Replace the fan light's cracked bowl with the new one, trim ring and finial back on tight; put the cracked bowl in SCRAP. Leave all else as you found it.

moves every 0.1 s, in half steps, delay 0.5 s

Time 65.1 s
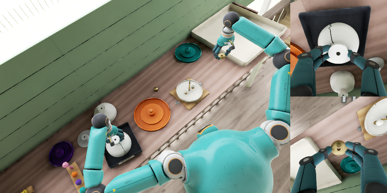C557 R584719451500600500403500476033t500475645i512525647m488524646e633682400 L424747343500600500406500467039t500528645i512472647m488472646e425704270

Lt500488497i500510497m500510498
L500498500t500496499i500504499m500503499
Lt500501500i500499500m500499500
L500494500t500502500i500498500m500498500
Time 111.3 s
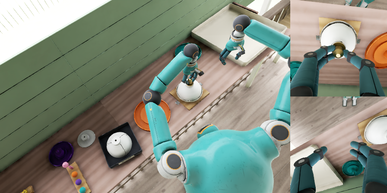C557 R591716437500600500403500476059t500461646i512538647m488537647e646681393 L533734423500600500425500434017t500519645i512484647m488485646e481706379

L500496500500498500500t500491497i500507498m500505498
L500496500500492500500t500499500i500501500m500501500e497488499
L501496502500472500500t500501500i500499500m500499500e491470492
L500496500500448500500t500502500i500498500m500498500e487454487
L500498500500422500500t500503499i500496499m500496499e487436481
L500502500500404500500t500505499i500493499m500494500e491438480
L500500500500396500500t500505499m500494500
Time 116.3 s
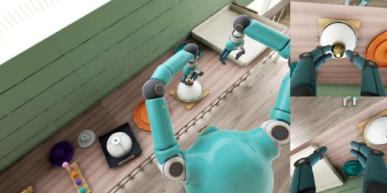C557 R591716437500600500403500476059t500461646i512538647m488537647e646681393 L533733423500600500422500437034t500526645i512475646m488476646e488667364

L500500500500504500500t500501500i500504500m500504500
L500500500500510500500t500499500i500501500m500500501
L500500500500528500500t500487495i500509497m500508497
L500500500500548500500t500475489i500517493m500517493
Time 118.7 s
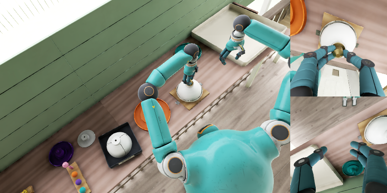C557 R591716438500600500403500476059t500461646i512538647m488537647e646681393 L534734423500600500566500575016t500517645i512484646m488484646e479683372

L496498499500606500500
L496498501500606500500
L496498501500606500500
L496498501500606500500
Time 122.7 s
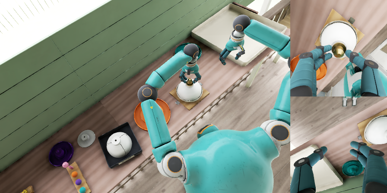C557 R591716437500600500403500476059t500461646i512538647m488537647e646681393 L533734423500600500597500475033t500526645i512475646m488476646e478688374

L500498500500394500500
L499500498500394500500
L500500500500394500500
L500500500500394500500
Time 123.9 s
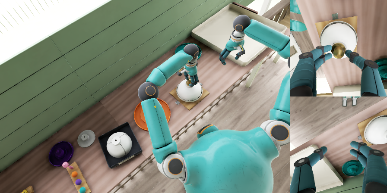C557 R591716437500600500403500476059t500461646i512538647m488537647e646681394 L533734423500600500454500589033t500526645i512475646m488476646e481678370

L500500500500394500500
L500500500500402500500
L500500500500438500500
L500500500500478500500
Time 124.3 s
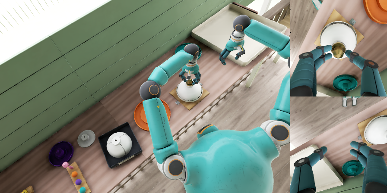C557 R591716437500600500403500476059t500461646i512538647m488537647e646681393 L533734423500600500402500519033t500526645i512475646m488476646e484673367

hold
hold
Lt500496500i500504500m500504500
hold
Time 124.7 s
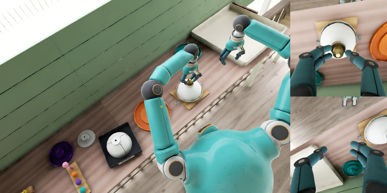C557 R591716437500600500403500476059t500461646i512538647m488537647e646681393 L533734423500600500417500444033t500526645i512475646m488476646e486669365

Lt500496500i500504500m500504500
L500500500500502500500t500496500i500504500m500504500
Lt500496500i500504500m500504500
L500500500500502500500t500496500i500504500m500504500
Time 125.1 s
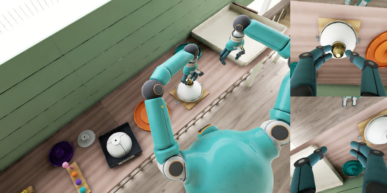C557 R591716437500600500403500476059t500461646i512538647m488537647e646681393 L533734423500600500423500437033t500526645i512475646m488476646e487668365

L500500500500504500500t500501500i500504500m500504500
L500500500500510500500i500501500m500499500
L500500500500528500500t500488495i500508497m500508497
L500500500500548500500t500475489i500516493m500516493
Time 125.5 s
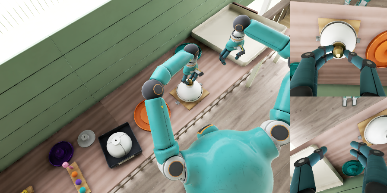C557 R591716437500600500403500476059t500461646i512538647m488537647e646681393 L533734423500600500422500437023t500521645i512480646m488481646e487668365

L500500500500576500500t500468483i500524489m500524489
L502498499500598500500t500470484
L502498499500608500500t500473486i500522491m500521491
L502498499500610500500i500522490m500522490
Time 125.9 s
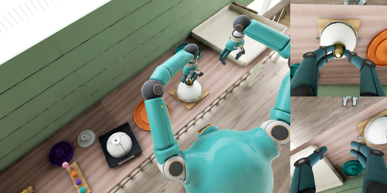C557 R591716437500600500403500476059t500461646i512538647m488537647e646681393 L533734423500600500418500442022t500521646i512482647m488483647e487668365

L501498497500610500500t500471485i500523490m500523490
L501498497500612500500e492516507
L501498497500612500500
L501498497500610500500
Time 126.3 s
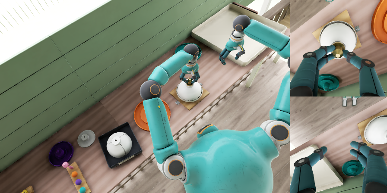C557 R591716437500600500403500476059t500461646i512538647m488537647e646681393 L533734423500600500400500500016t500517644i512484646m488484646e484672367

L499498496500610500500
L499498496500612500500
L499498496498612501500
L499498496500606500500
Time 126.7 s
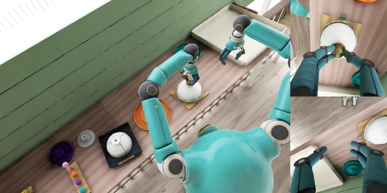C557 R591715438500600500403500476059t500461646i512538647m488537647e646681393 L533734423500600500433500574016t500517645i512484646m488485646e482676369

L499498496500580500500
L499500498500488500500
hold
hold
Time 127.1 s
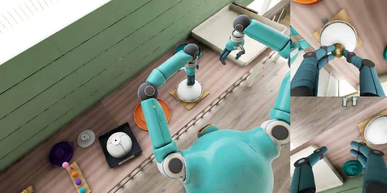C557 R591716438500600500403500476059t500461646i512538647m488537647e646681393 L533734423500600500509500600016t500518645i512484646m488485646e480681371

hold
hold
L499500498500502500500
L499500498500504500500
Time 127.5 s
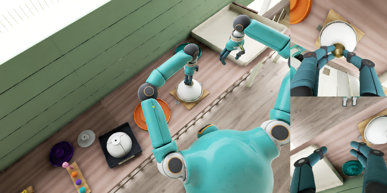C557 R591715437500600500403500476059t500461646i512538647m488537647e646681393 L533734423500600500533500594016t500518645i512484646m488485646e480683372

L499500498500506500500
L499500498500508500500
L499500498500508500500
L499500498500508500500
L499500498500510500500
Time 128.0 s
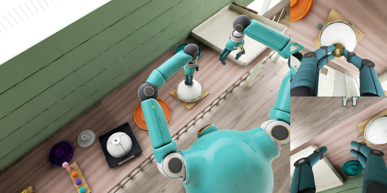C557 R591716437500600500403500476059t500461646i512538647m488537647e646681393 L533734423500600500533500594016t500518645i512484646m488485646e480683372

L499500498500512500500
L499500498498512501500
L499500498498510501500
L499500498500508500500
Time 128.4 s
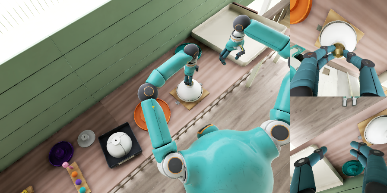C557 R591716437500600500403500476059t500461646i512538647m488537647e646681393 L533734423500600500538500592016t500518645i512484646m488485646e479683372

L499500498500508500500
hold
L500500500500500500500
hold
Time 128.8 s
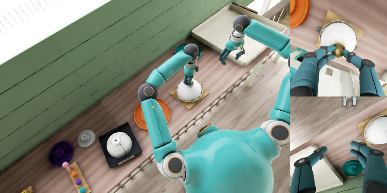C557 R591716437500600500403500476059t500461646i512538647m488537647e646681393 L533734423501600500545500589016t500518645i512484646m488485646e480683372

hold
hold
hold
Lt500473486i500520491m500520491
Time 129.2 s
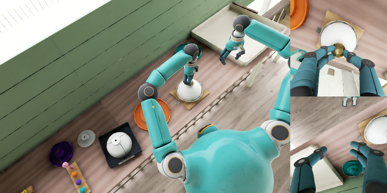C557 R591716437500600500403500476059t500461646i512538647m488537647e646681393 L533734423501600500548500587016t500518645i512484646m488485646e480684372

L500498500t500487495i500509497m500509497
Lt500501500i500499500m500499500
L500494500t500502500i500499500m500498500
L499480498t500503500i500498500m500497500
L497462499t500503500i500497500m500496500
L489440498t500509500i500490500m500489500
L473430494501500502500t500517500i500482500m500481500
L443444488t500515500i500484500m500483500
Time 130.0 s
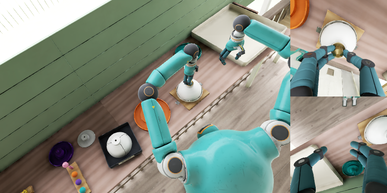C557 R591716437500600500403500476059t500461646i512538647m488537647e646681393 L534734423501600500547500588018t500518645i512483646m488484646e480684372

L417468479t500510500
L402484478i500495500
L402488478
L408490478
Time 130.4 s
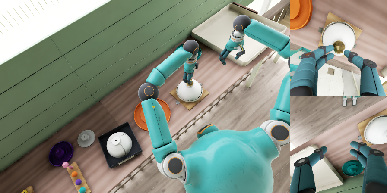C557 R591715437500600500403500476059t500461646i512538647m488537647e646681393 L532726423501600500548500588028t500523645i512478646m488479646e480680371

L418492481
L438494485
L461496490
L482498496
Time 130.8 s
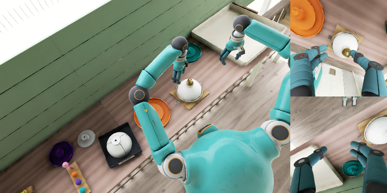C557 R591716437500600500403500476059t500461646i512538647m488537647e646681393 L516717419500600500548500588058t500538645i512463646m488463646e468677365

hold
hold
hold
hold
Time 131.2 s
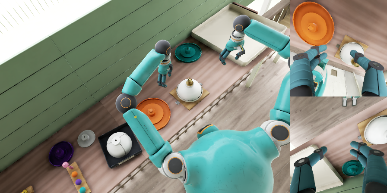C557 R591716437500600500403500476059t500461646i512538647m488537647e646681393 L499716414500600500548500588059t500539645i512462646m488463646e456678357

hold
hold
hold
hold
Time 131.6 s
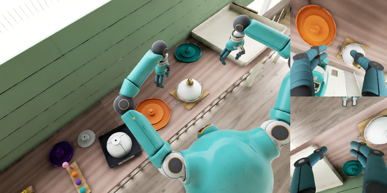C557 R591716437500600500403500476059t500461646i512538647m488537647e646681393 L497715414500600500548500588059t500539645i512462646m488462646e454678356

hold
hold
hold
hold
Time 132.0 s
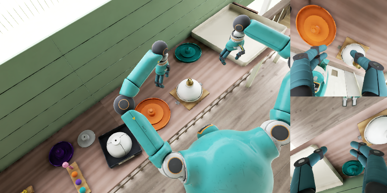C557 R591716437500600500403500476059t500461646i512538647m488537647e646681393 L496715414500600500548500588059t500539645i512462646m488462646e454678356

hold
hold
hold
hold
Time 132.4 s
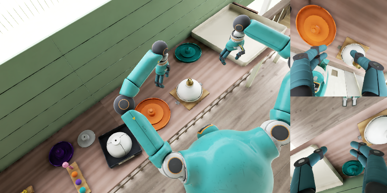C557 R591716437500600500403500476059t500461646i512538647m488537647e646681393 L497715414500600500548500588059t500539645i512462646m488462646e454678356

done
